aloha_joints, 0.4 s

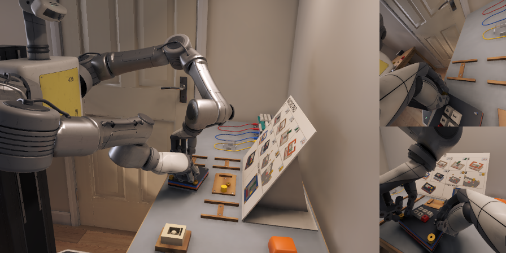R joints 75 65 -83 128 -159 44 -62, 552 -65 45, 15 58 -80, 97 8 24, 6, tips 17 40 134, 26 61 135, 7 62 135, -11 44 71. L joints 104 26 -114 76 -53 94 10, 528 53 43, 0 -1 -100, 69 -72 0, 6, tips 17 -38 134, 25 -59 135, 7 -62 135, -11 -43 69. Torso joints 649. Base. Camera 708 -916 481, -16 94 -30, 98 18 2
[1.822, 0.448, -1.985, 1.328, -0.934, 1.649, 0.170, 0.06, 0.017, -0.038, 0.134, 0.025, -0.059, 0.135, 0.007, -0.062, 0.135, -0.011, -0.043, 0.069, 1.308, 1.128, -1.450, 2.243, -2.772, 0.763, -1.090, 0.05, 0.017, 0.040, 0.134, 0.026, 0.061, 0.135, 0.007, 0.062, 0.135, -0.011, 0.044, 0.071, 0.649, 0.000, 0.000, 0.000]

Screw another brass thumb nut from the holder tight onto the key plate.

[1.940, 0.433, -1.973, 1.588, -1.351, 1.542, -0.362, 0.00, 0.018, -0.060, 0.126, 0.024, -0.050, 0.132, 0.005, -0.050, 0.130, -0.011, -0.043, 0.065, 1.288, 1.109, -1.458, 2.225, -2.786, 0.766, -1.088, 0.33, 0.013, 0.016, 0.137, 0.026, 0.062, 0.135, 0.006, 0.072, 0.139, -0.011, 0.044, 0.071, 0.648, 0.000, 0.000, 0.000]
